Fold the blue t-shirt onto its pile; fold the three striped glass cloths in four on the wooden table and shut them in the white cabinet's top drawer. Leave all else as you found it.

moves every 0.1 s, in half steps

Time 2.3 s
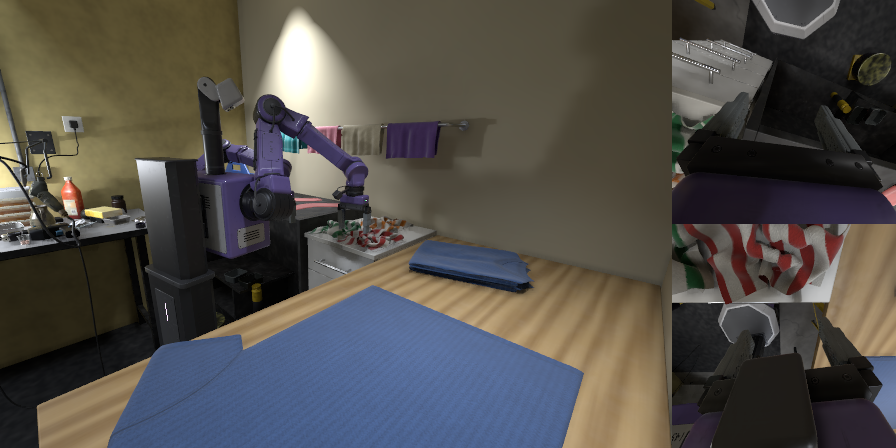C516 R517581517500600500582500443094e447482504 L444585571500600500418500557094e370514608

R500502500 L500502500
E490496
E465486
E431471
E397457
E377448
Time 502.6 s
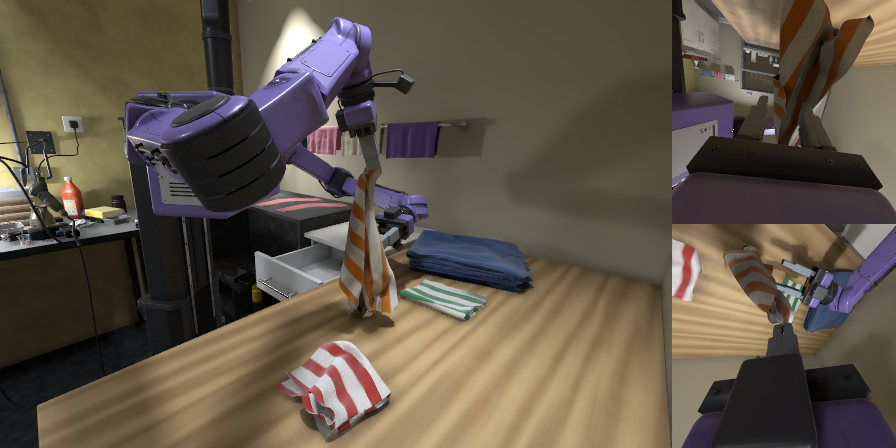C516 R520515407529591528513467593002e471505326 L521561423436524427575500434044e501538528

L459514462e502514473
L469510471e500512478
L479508483
hold
hold
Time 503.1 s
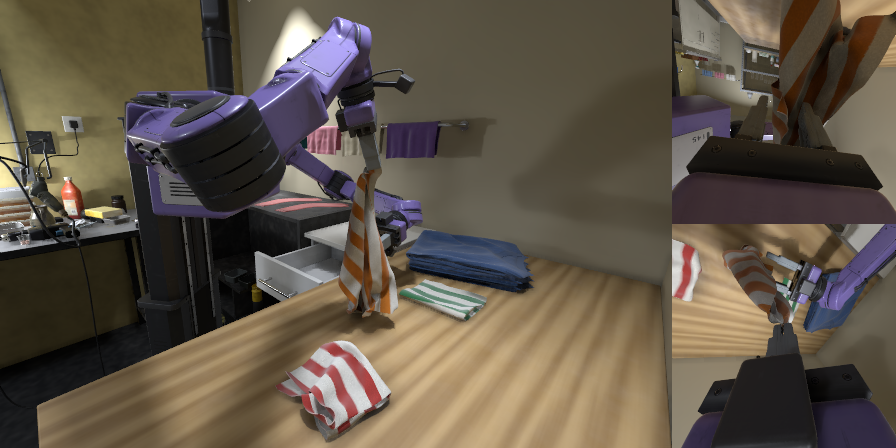C516 R520515407529591528513467593002e471505326 L514563416435524428574500433044e501540525

hold
hold
L498500500
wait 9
L501502504500500500460
L503504506500500500460
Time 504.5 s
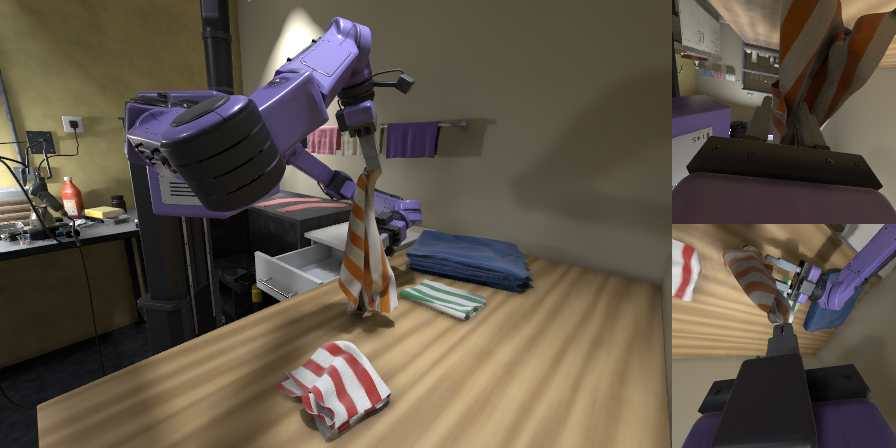C516 R520515407529591528513467593002e471505325 L514563416435524428574500433019e501540525

L505504507500500500466
L505502507
hold
hold
hold
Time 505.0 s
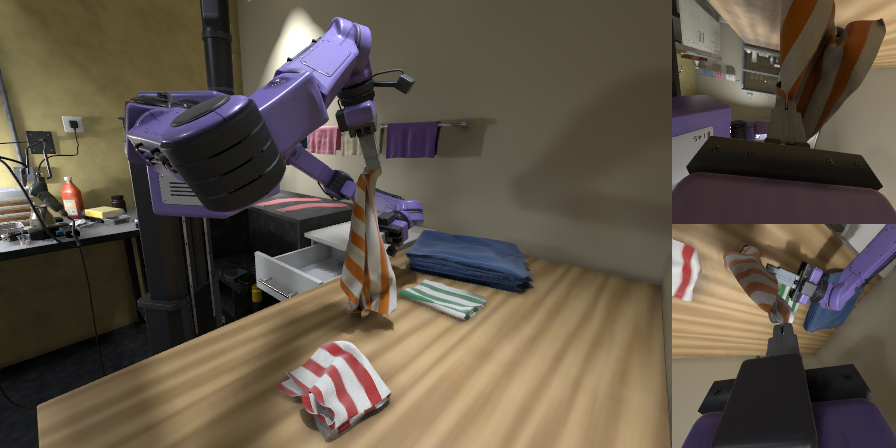C516 R520515407529591528513467593002e471505325 L516564417435524428574500433002e501540525

hold
hold
hold
hold
hold
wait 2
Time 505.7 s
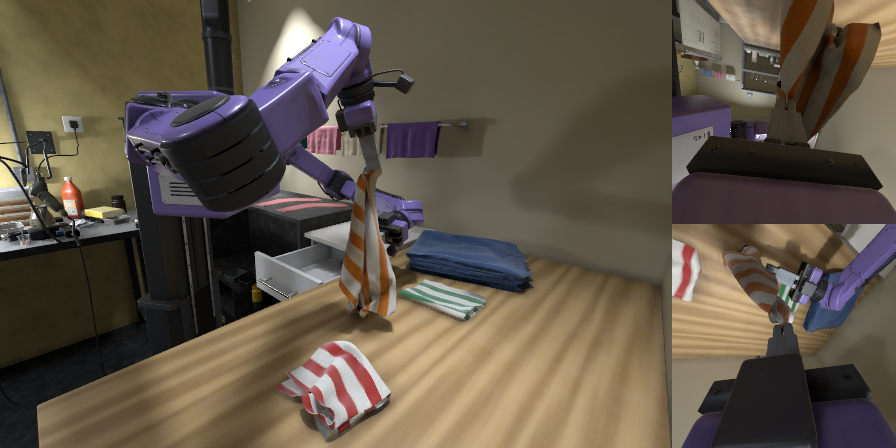C516 R520515407529591528513467593002e471505325 L516564417435524428574500433002e501540525

L498500502
R496500501500506502500 L500498512504498497500
R496500499503514506500 L506492525507494495500
R493498497504526512500 L511484541513490490500
R491496497507534515500 L515478554514486488500
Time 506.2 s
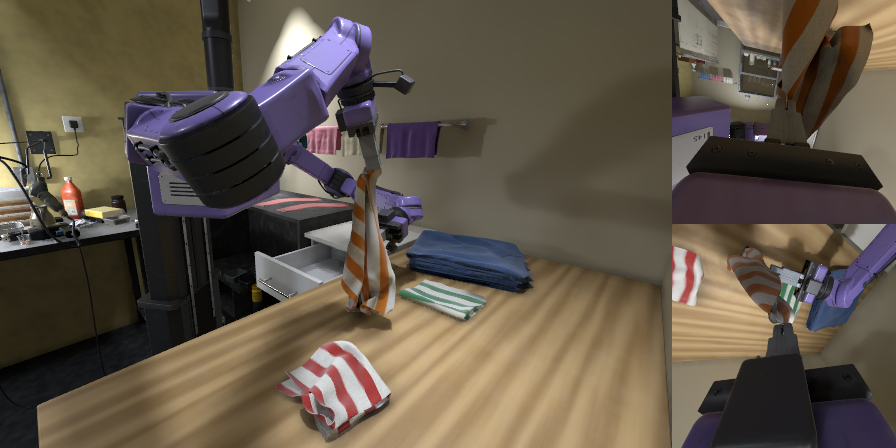C516 R519515407528592528520466592002e470504325 L517562420438528427576500435002e501537529

R491494495507540515500 L516472560516484487500
R491496495507540517500 L516468562518484487500e489462559
R491496493505540517500 L514466559518484487500
R491496493505540517500 L511464555518484487500
R491496493507542517500 L509462553520484487500
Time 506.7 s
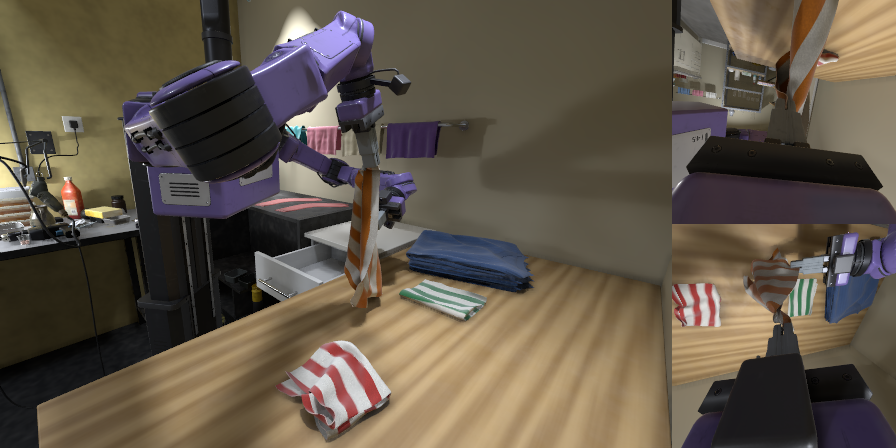C516 R518514406524594524550467580002e470498324 L521556432450543424584500445002e498529543

R491496493507542517500e500484500 L506460552520484487500
R489494494507542517500e503484504 L504454548524484488500
R489494494507540517500e503486504 L502452546526484488500
R489494494507540517500e500484502 L501448544528484487500
R490496491507540519500e498484500 L499446545530484487500
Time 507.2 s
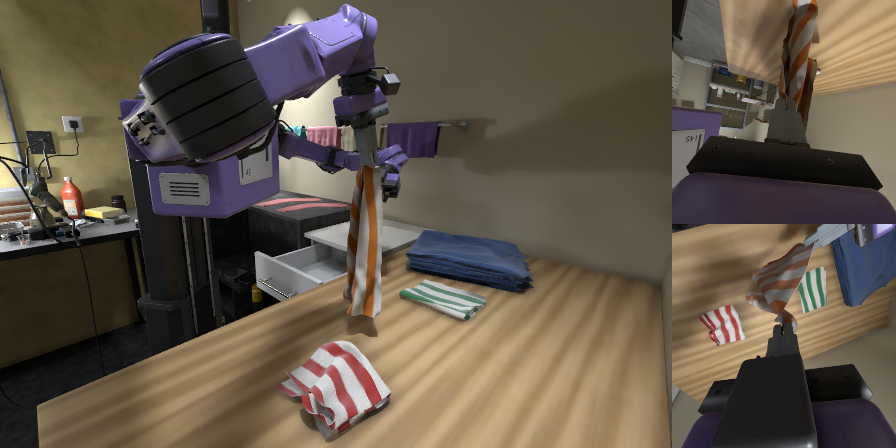C516 R517513404519596522575471559002e468493324 L522546443464560428590500456002e494517553

R490496491507542519500e498484500 L499440543530484487500
R489496492507542519500e498482502 L497438541530482487500
R489494492505542517500e498484500 L496436537528482487500
R487494492505540517500e498488500 L495436531529484489500
R486494490507540517500 L494436527531484489500
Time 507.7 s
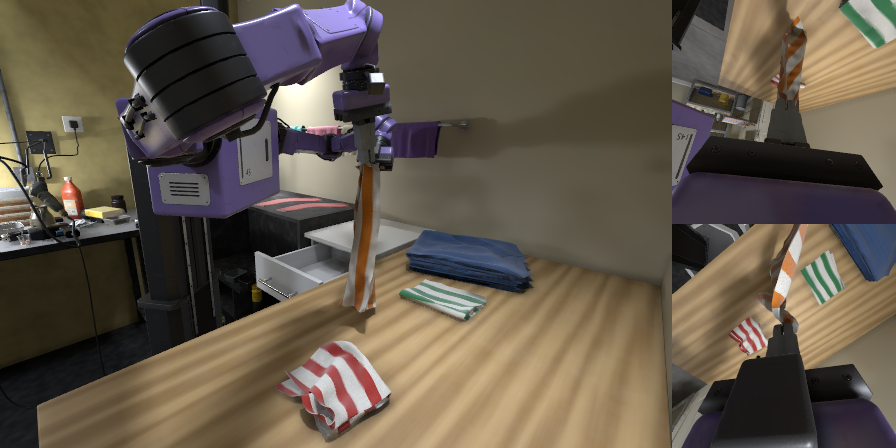C516 R515512403513597522593480532002e467489323 L522532451479577439595500468002e492506558

R488494490507540517500 L496436523535486490500
R488494488507542517500 L495434521535486490500
R486492488507540517500 L495432519537488492500
R484492488507540517500 L495432517535486492500e536442458
R484490488507540517500 L494432515535486492500e535440454
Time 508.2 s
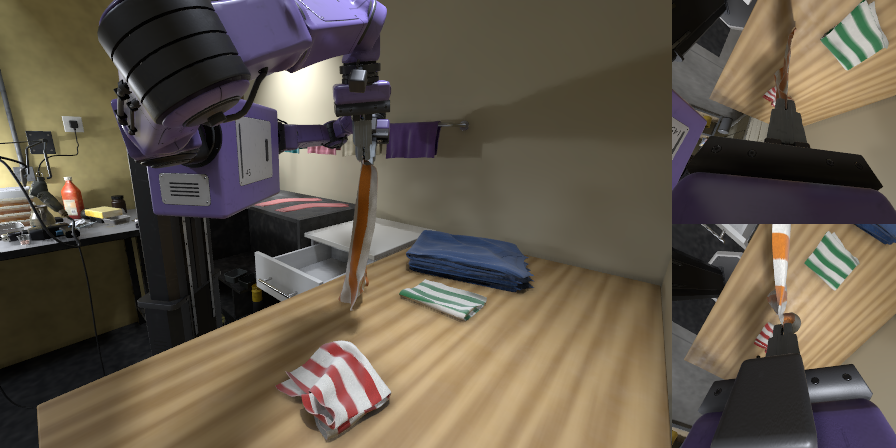C516 R513510400507597524600492502002e463486321 L522518456490591459597501478002e497494553

R486492490505534515500 L496440511531488493500
R489494492504528512500 L495454507523492494500
L497472505515496495500
hold
hold
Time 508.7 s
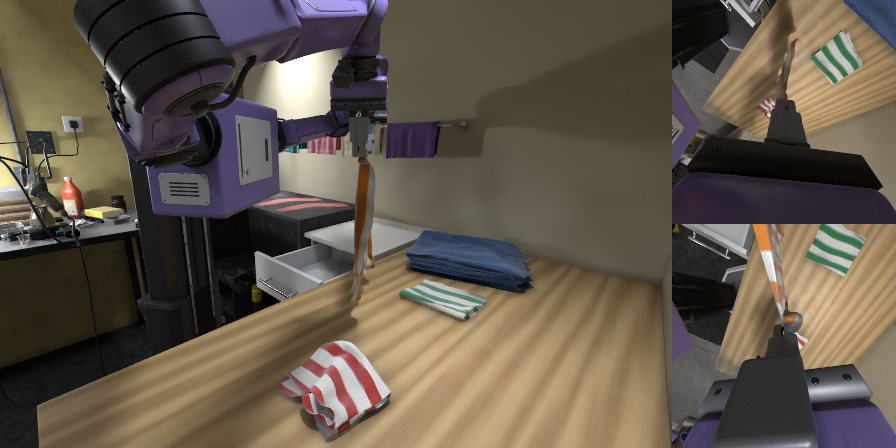C516 R511509399505597526599500484002e461484320 L521509457496597474599499483002e500484548

hold
R498502498
hold
hold
hold
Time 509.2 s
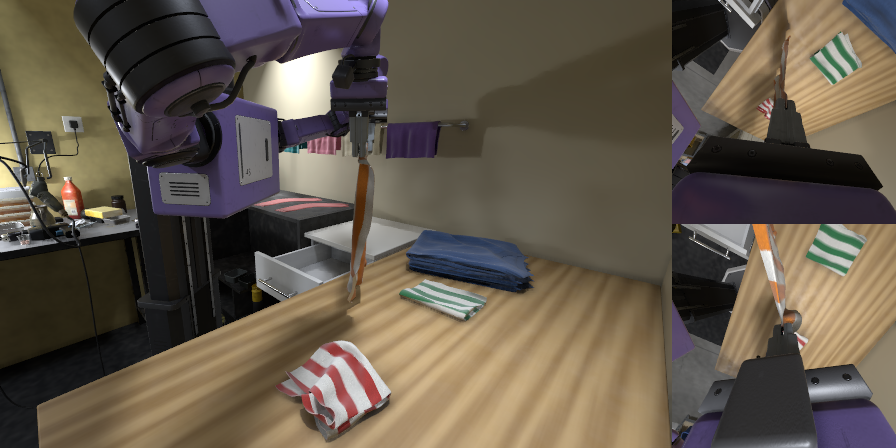C516 R511509399505597526599500484002e461484320 L521509457496597475599499484002e500484548

hold
hold
hold
hold
hold
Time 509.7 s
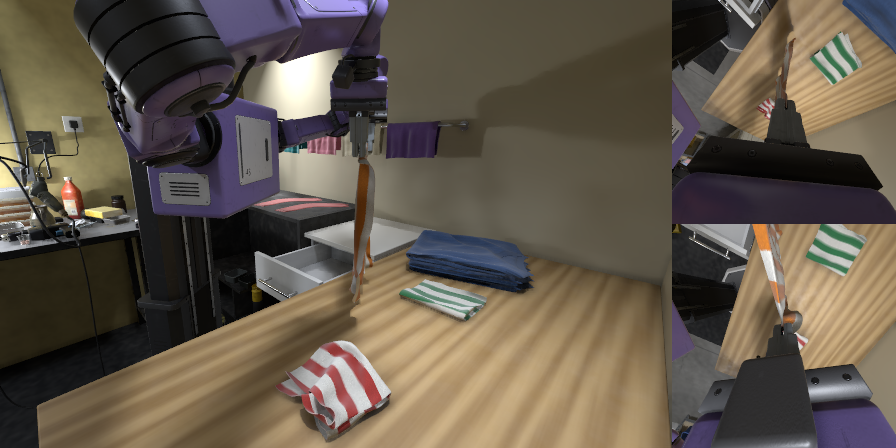C516 R511509399505597526599500484002e461484320 L521509457496597475599499484002e500484548

hold
hold
hold
hold
hold
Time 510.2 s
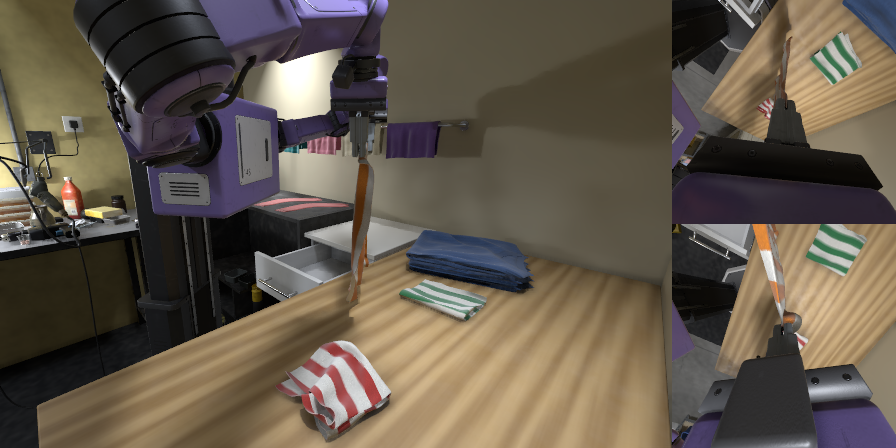C516 R511509399505597526599500484002e461484320 L521509457496597475599499483002e500484548

hold
hold
hold
hold
hold
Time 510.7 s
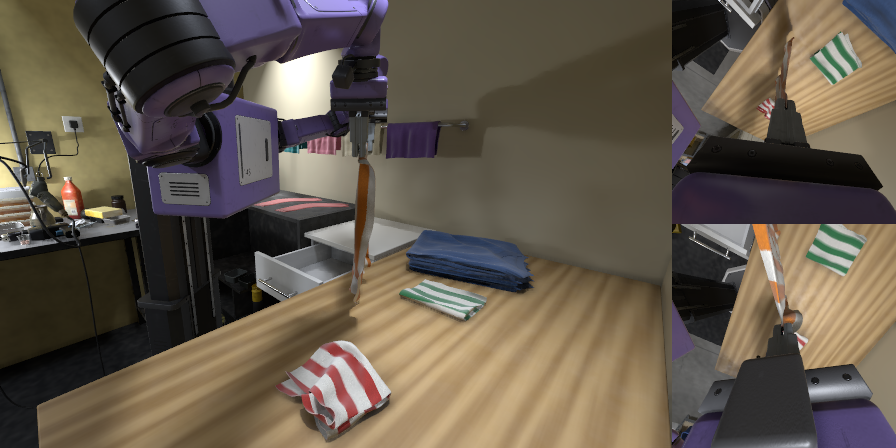C516 R511509399505597526599500484002e461484320 L521509457496597475599499483002e500484548

hold
hold
hold
hold
hold
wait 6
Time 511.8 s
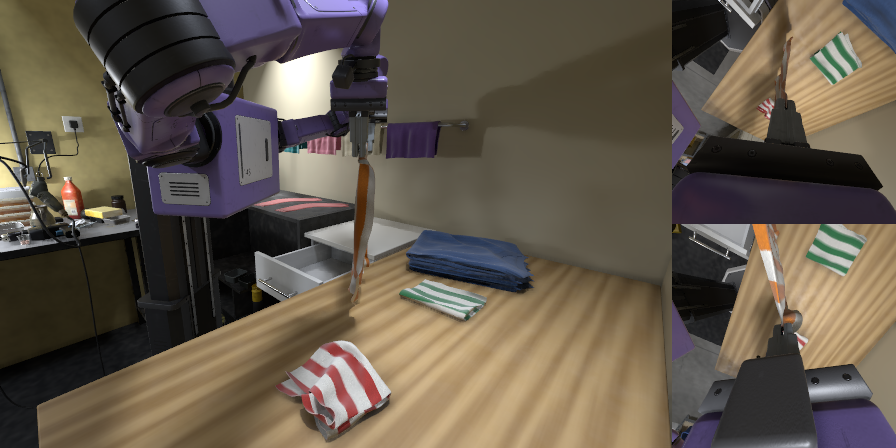C516 R511509399505597526599500484002e461484320 L521509457496597475599499483002e500484548

hold
hold
hold
hold
hold
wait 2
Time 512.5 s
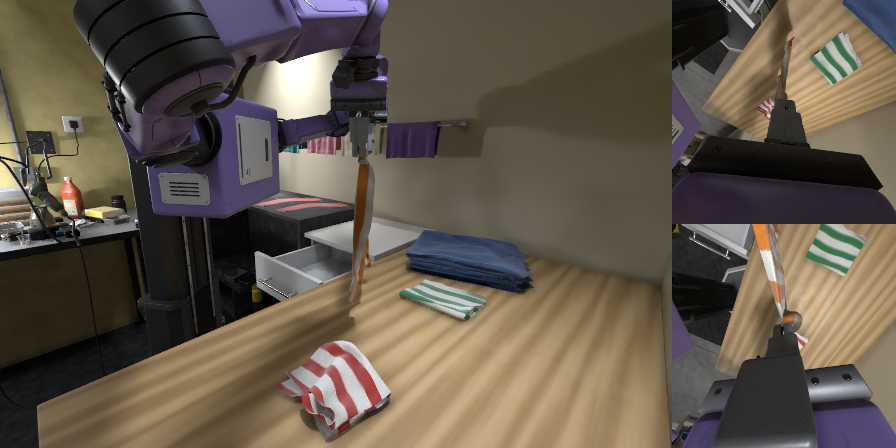C516 R511509399505597526599500484002e461484320 L521509457496597475599499483002e500484548

B498500495
B494500485
L496502501 B489500470
R491500496500500500500 B484501455
L491500498 B479501442
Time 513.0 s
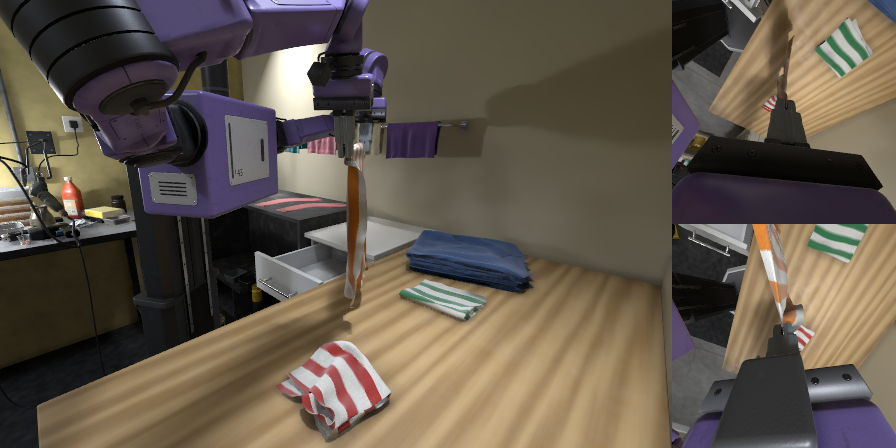C516 R502509392506597525597500475002e448484318 L518509449494597475597500475002e503484542

L493500497500500500500 B475502432
B472502425
R496500499 L496502501 B470502420
B469502418
B470503418
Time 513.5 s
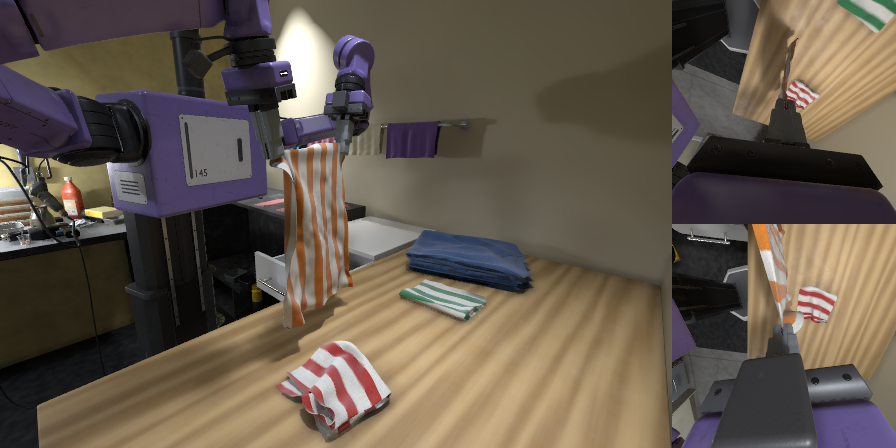C516 R471509375513596523587500450002e401484318 L501509426487597478587500450002e512484521

B471502422
B474502430
B477502441
B482501450
L504502505 B486501465
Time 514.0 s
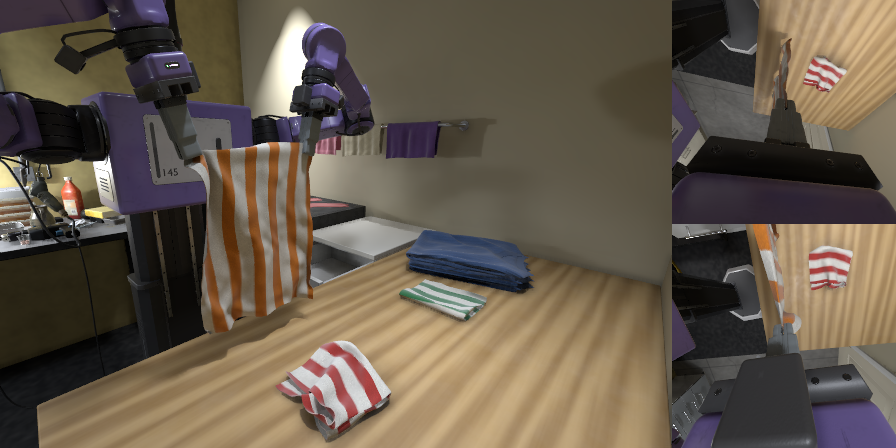C516 R443508368518596519574500433002e360484329 L483509411483597481574500433002e515484500

R501502501 B492501479
hold
R503502503 L504504504
hold
hold
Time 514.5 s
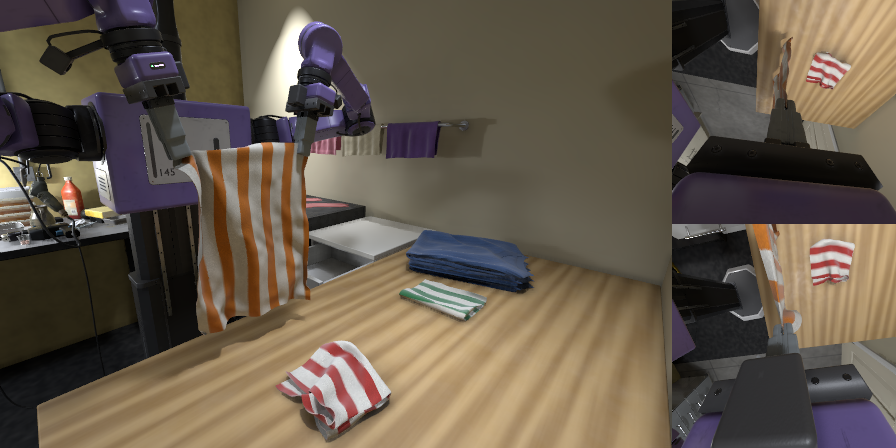C516 R440509368518597519572500431002e354484331 L482509410482597481572500431002e515484497

hold
hold
hold
L499502501
hold
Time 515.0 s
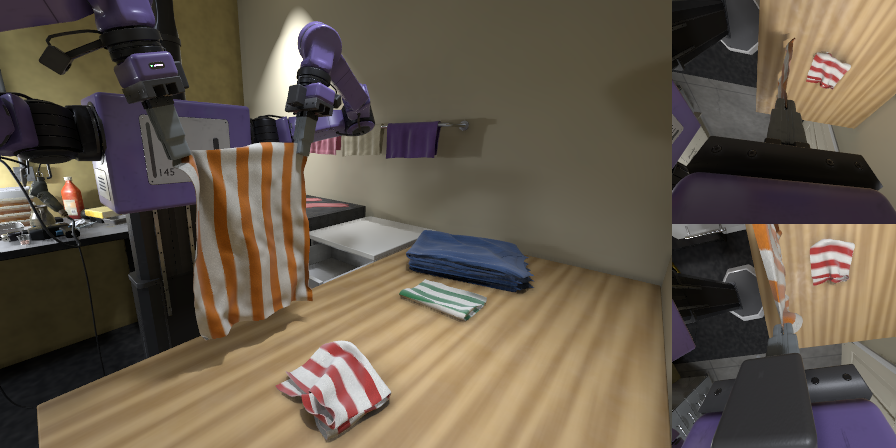C516 R440509368518597519572500431002e354484331 L482509410482597481572500431002e515484497

hold
hold
B500500500
L497502503500500500500
hold
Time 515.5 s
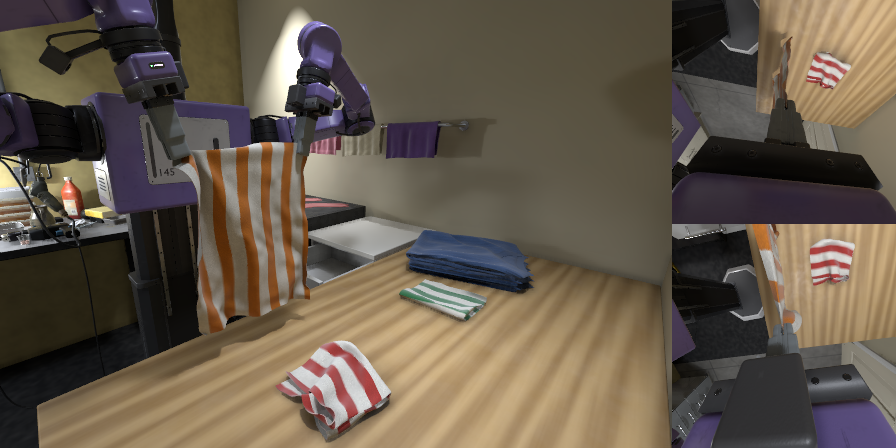C516 R440509368518597519572500431002e354484331 L481509410483597481572500431002e515484497

hold
hold
hold
hold
hold
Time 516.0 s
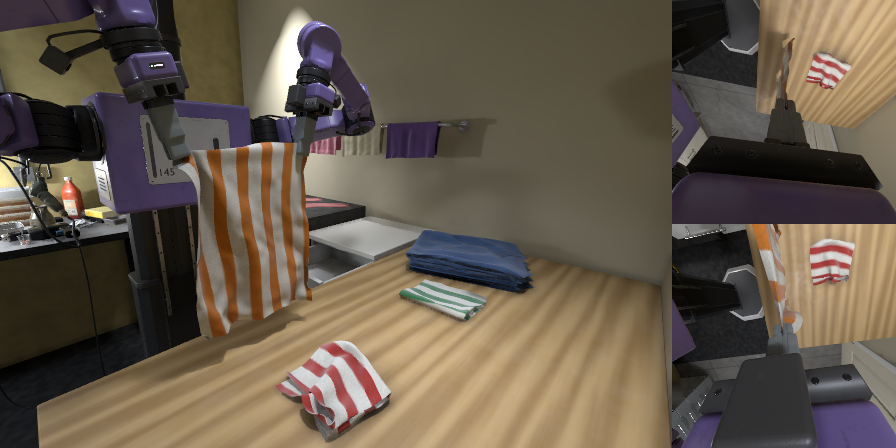C516 R440509368518597519572500431002e354484331 L481509410483597481572500431002e515484497

hold
hold
hold
hold
hold
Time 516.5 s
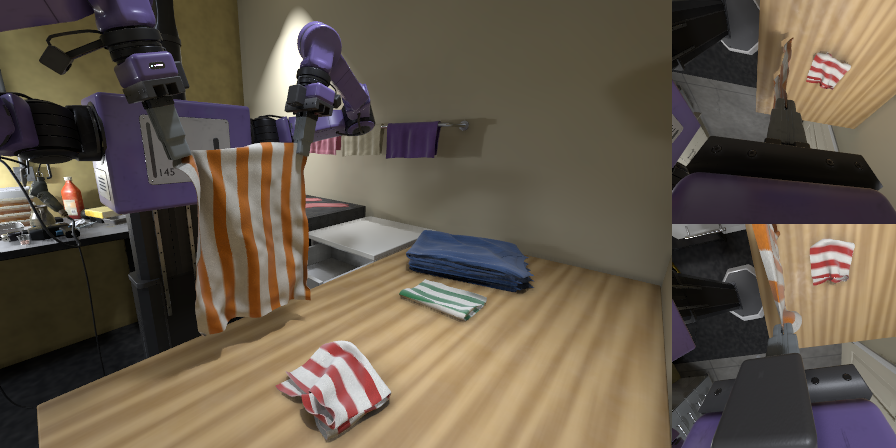C516 R440509368518597519572500431002e354484331 L481509410483597481572500431002e515484497

hold
hold
hold
hold
hold
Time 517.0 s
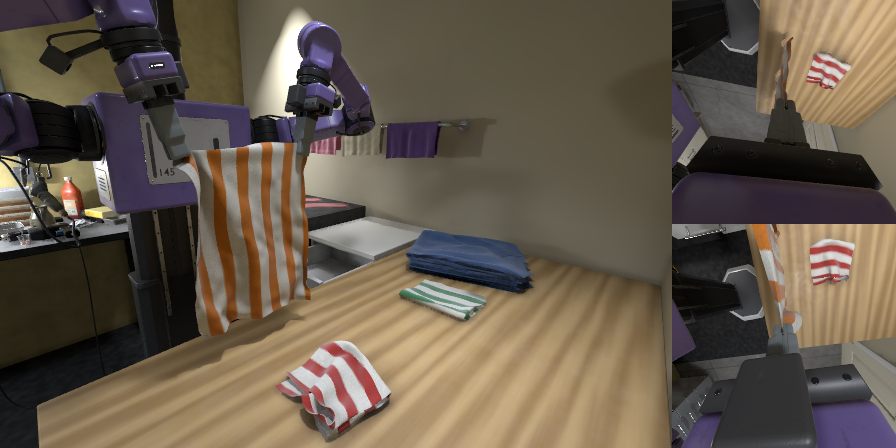C516 R440509368518597519572500431002e354484331 L481509410483597481572500431002e515484497

hold
hold
hold
R495502515504500502500 L495502515503500503500
R495504532511500503500 L494502531507500507500
R490506556520502506500 L489506552514502514500
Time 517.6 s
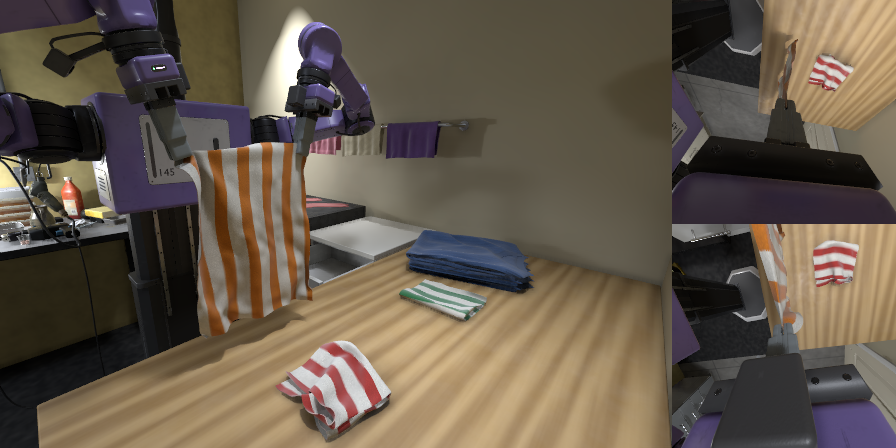C516 R440509370517596521572502431002e355484331 L481509412481597483573502431002e515484498

R487508573527504511500 L484508568518502519500
R480512583531504512500 L477514577522502523500
R474516586535504514500e509522495 L470516579523502525500
R464520578535502514500e500530494 L462520573525502526500
R455522571536502515500 L453522567525502526500
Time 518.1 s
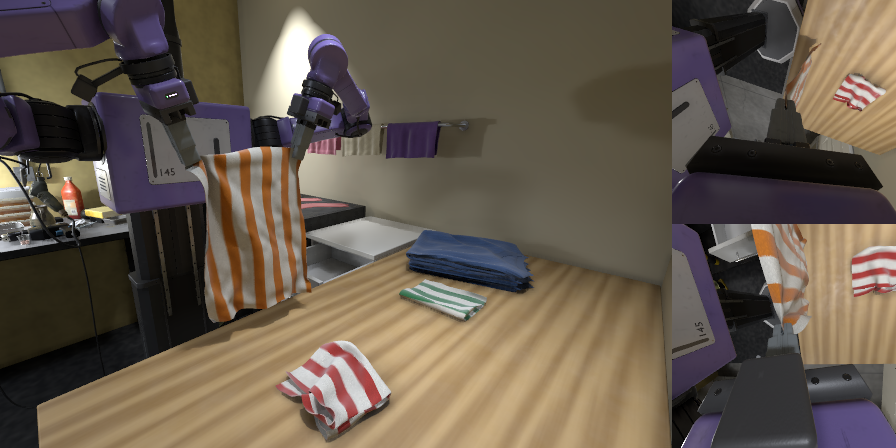C516 R435512387510590543569525432002e355486331 L476512428465594498569525433002e514485507

R448526564532502519500 L446526562525502526500
R443528560529502522500 L443528560523502525500e501522513
R444534557526500525500 L444534557525500526500
R448540553525500523500 L448542553523500525500
R459552542521500522500 L458554540521500522500
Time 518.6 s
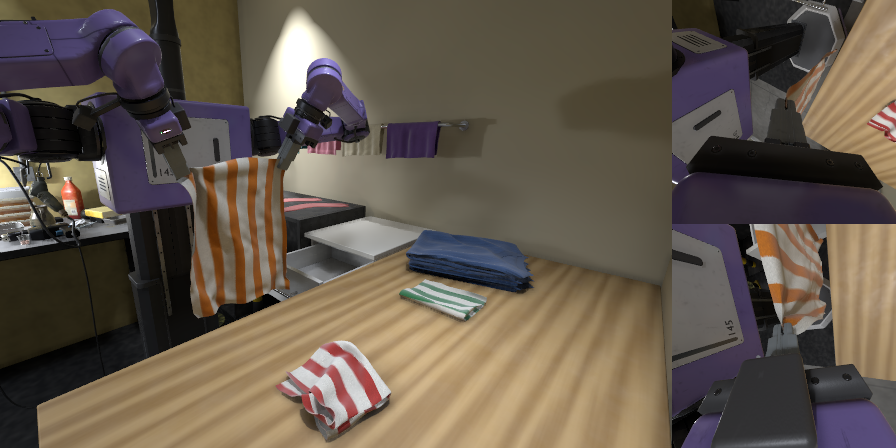C516 R424519399497580560562549439002e351491331 L465519440449585514563548439002e513489512

R468562530517500517500e497538497 L468562530517500517500
R480570519511500512500e503544497 L480570519512500513500
R486574514508500509500 L486572514508500509500
R491564508506500506500 L491566508506500506500
R494552506504500504500 L494552506
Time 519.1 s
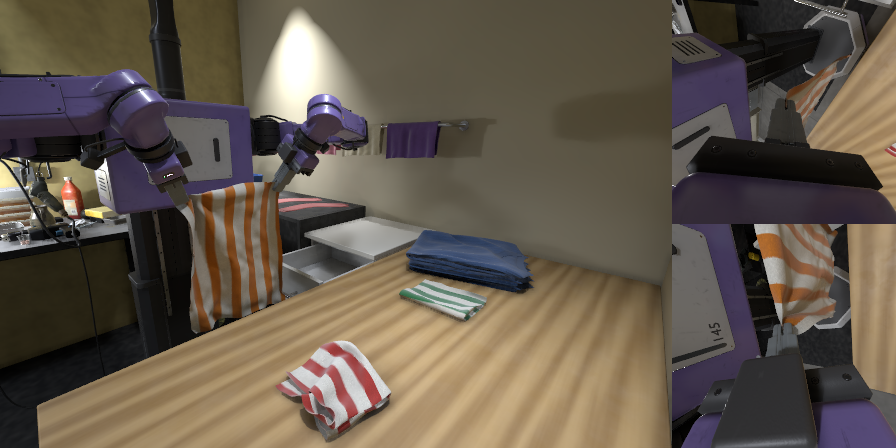C516 R421532402490574566558558443002e349499330 L461533443442578521558558443002e513495514

R497530503 L496532504501500501500
R497516503
hold
hold
hold
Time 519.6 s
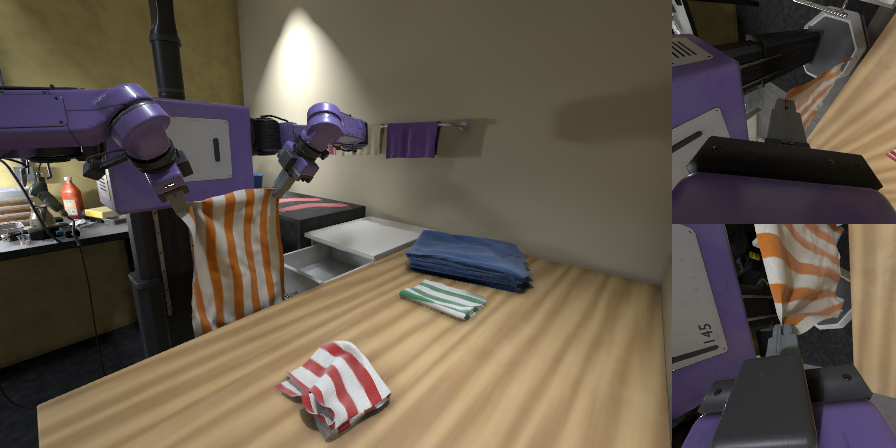C516 R421535402490574567558559443002e349500330 L461535443442578521558559443002e513496514

hold
hold
hold
R499502501
hold
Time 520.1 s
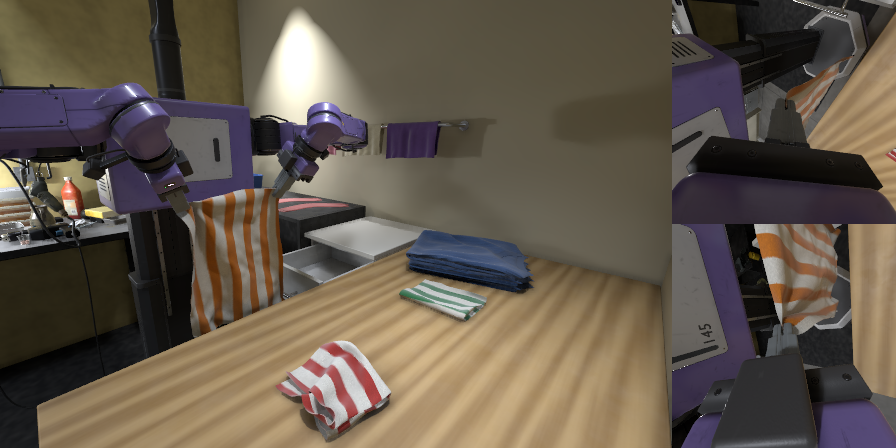C516 R421535402490574567558559443002e349500330 L461535443441578521558559443002e513496514

hold
hold
hold
hold
hold
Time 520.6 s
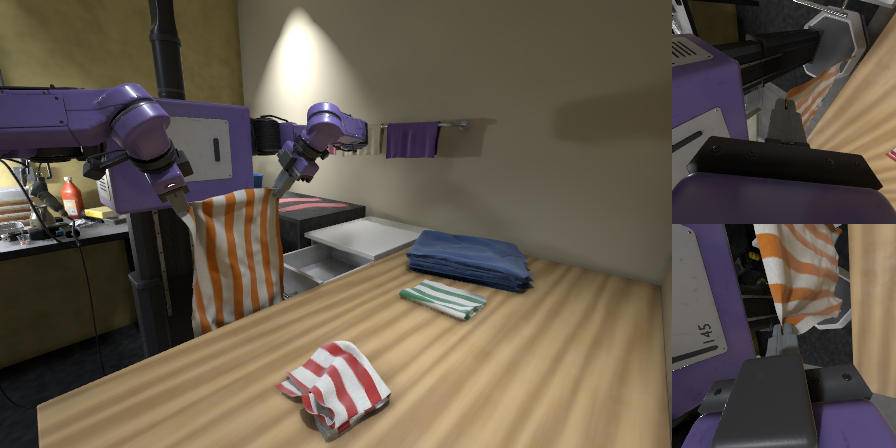C516 R421535402490574567558559443002e349500330 L461535443441578521558559443002e513496514

hold
hold
hold
hold
hold
hold
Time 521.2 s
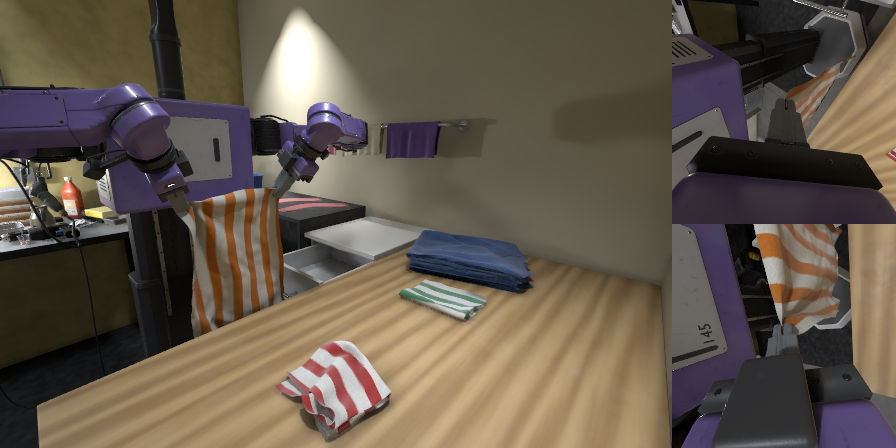C516 R421535402490574567558559443002e349500330 L461535443441578521558559443002e513496514

hold
hold
hold
R506508494 L506508497
R512518486 L514516489
R523528475 L526528478
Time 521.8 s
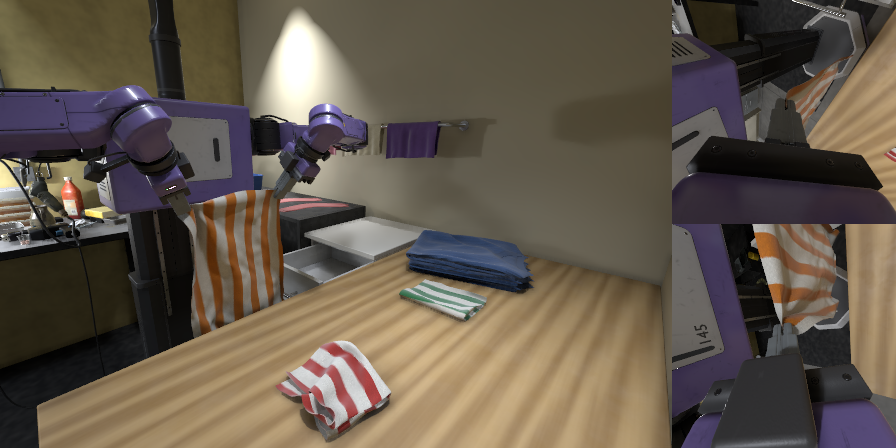C516 R422537401490574567558559443002e350500330 L462537442441578521558559443002e513497514

R532536467 L533536468
R539538460499500499500 L540540461499500499500e514518459
R542540457497500497500 L543540459497500497500e512518458
R543536456494500494500 L545536457494500494500
R545534457494500494500 L545534457494500494500
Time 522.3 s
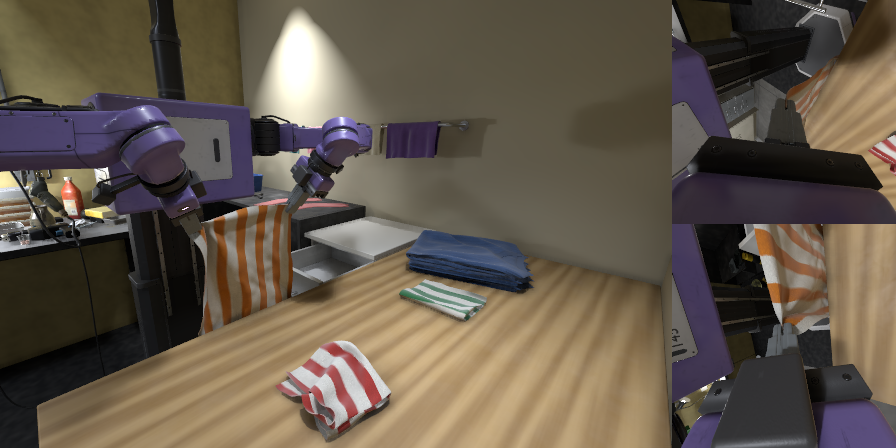C516 R431544392491575566559557443002e354503330 L472544433442579520558557442002e515499507

R545530457493502493500e537516501 L545532457493498493500
R546530456493502493500 L545530454493500493500e507514458
R545530454493502493500 L546530453493498493500e505516453
R546530453493500493500 L546528453493500493500e505516453
R546530453493500493500 L546530456493500493500e504516455
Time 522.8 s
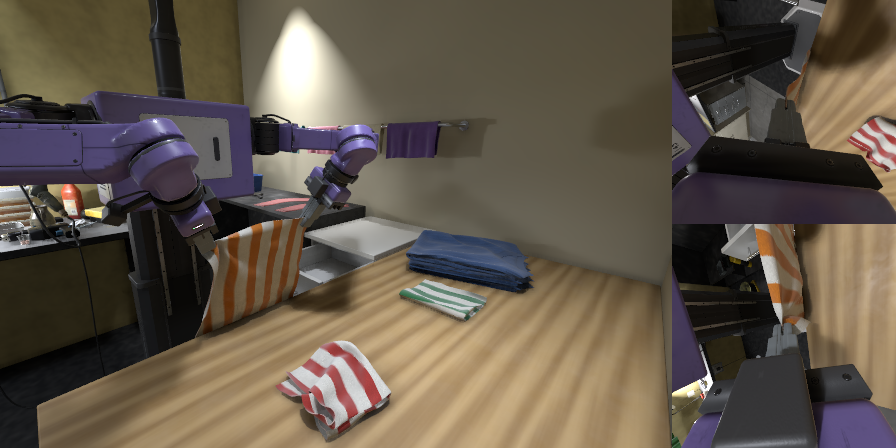C516 R441550382495578562561552440002e360505330 L482550423446582517561552440002e516502500

R548528454492500491500 L546528456492500491500
R548526454492500491500 L548528454492500491500
R548526454492500491500 L548526452492498491500
R546526453492500491500 L548526452490500490500
R548524452490502490500e539516507 L548524452489500488500
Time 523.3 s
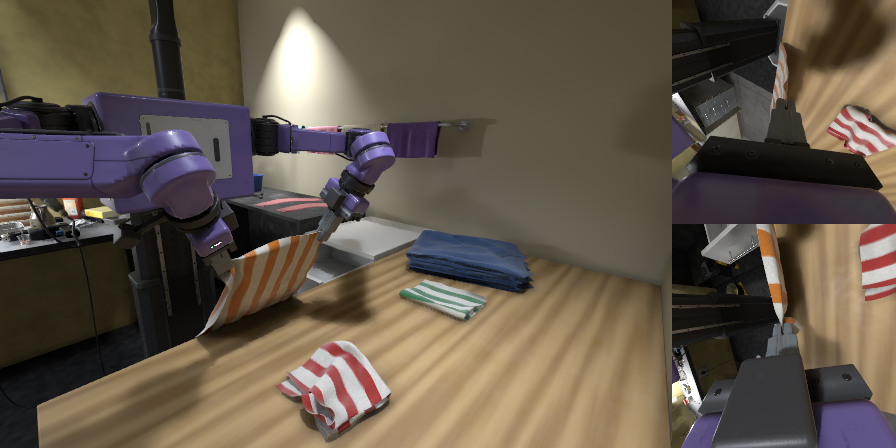C516 R452556372499581558564545438002e367507330 L492556413451586512564545437002e517504493

R548524452488502487500 L549524453488500487500
R549522453486500486500 L551522452486498486500e497520462
R551522452483500485500 L551520452485498484500
R549520453483500485500 L548520452485500484500
R542516457488502487500 L542518460488500487500
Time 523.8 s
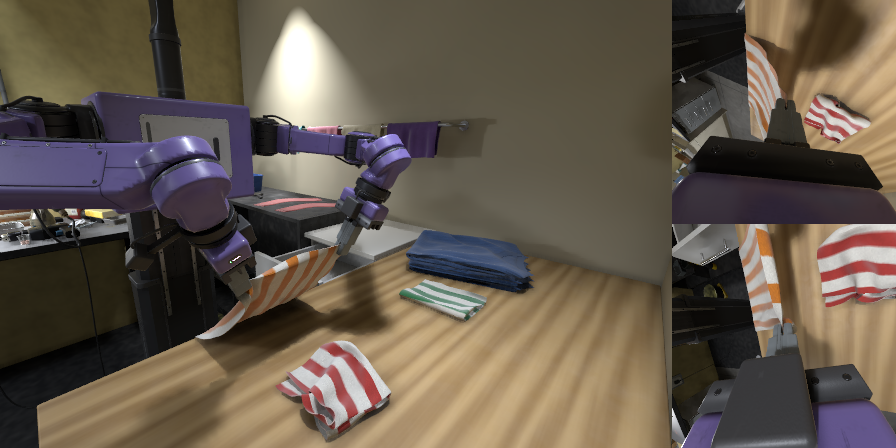C516 R462560361507586550568533434002e373509332 L503560402460591504567533434002e516506486

R532512467490502490500 L533514468490500490500
R517506481 L519506482
R507504493496500496500 L507502493496500496500
hold
hold
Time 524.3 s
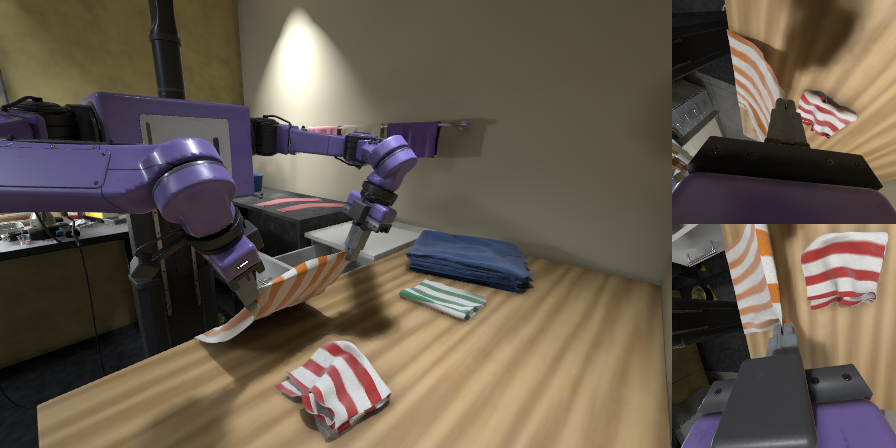C516 R466562357510588547569528433002e375509332 L507561399463593501569528433002e516507484

hold
hold
hold
hold
hold
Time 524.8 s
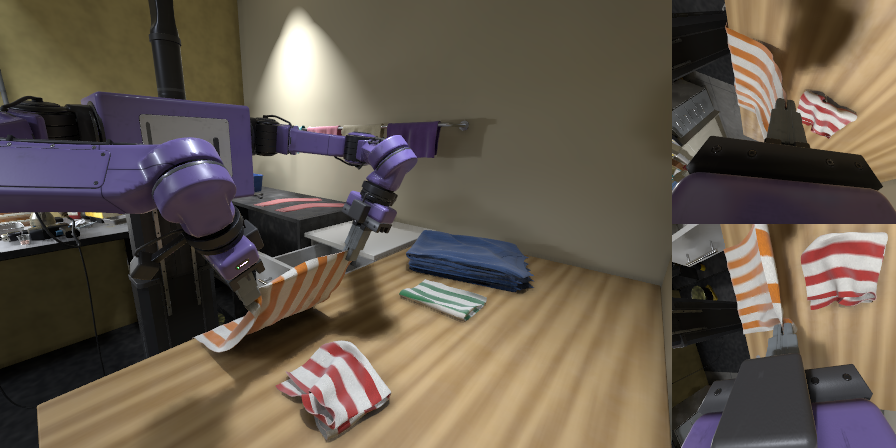C516 R466562357511588547569528433002e375509332 L507561399463593501569528433002e516507484

hold
hold
hold
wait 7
R504500496499500499500 L504502496497500497500
R512500489496500496500e520512506 L513500488496500496500
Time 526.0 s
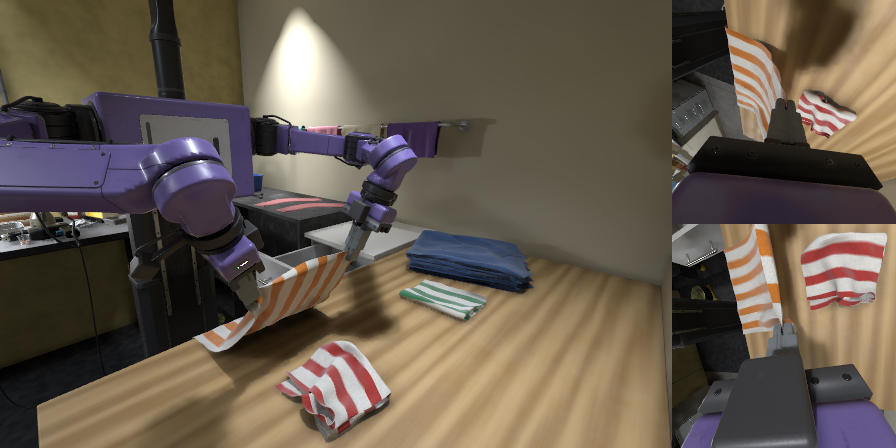C516 R466562357511588547569527433002e375509332 L507561399463593500569527432002e516507484

R523500478493500493500 L522500476493500493500
R530500471490500490500 L532500470490500490500
R535498464489500488500 L535500464488500490500e494512467
R536498463489500488500 L538498464488500487500
R530498468490500490500 L532498470490500490500
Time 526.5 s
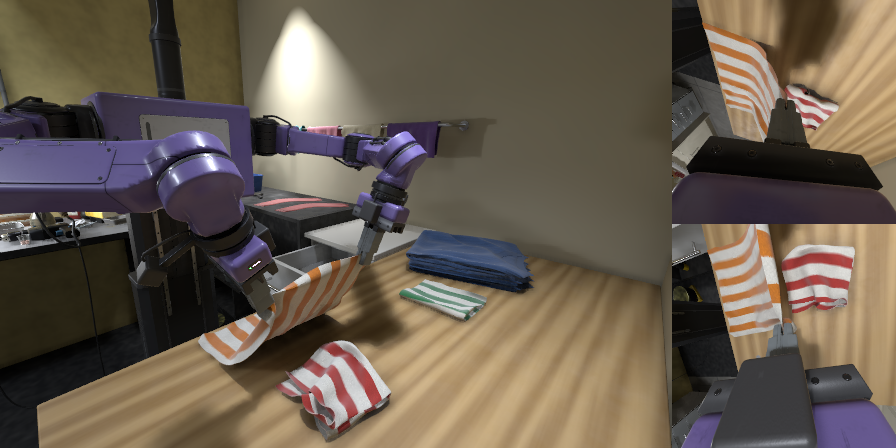C516 R473561350517590541571518431002e378510333 L514561392469595494570518431002e515508480

R525500477492502491500 L525500477492500491500
R513500488 L513500488
L504500496
hold
hold
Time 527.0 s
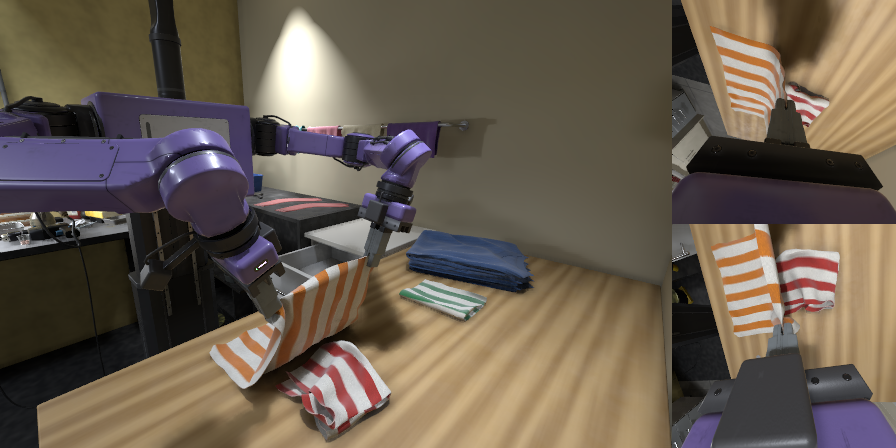C516 R476561347520590538571514430002e380509333 L517561389472596491570514430002e515507478

hold
hold
hold
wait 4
R491504508496500498500 L491504508496500496500
R483508517490500496500 L484508518495500491500
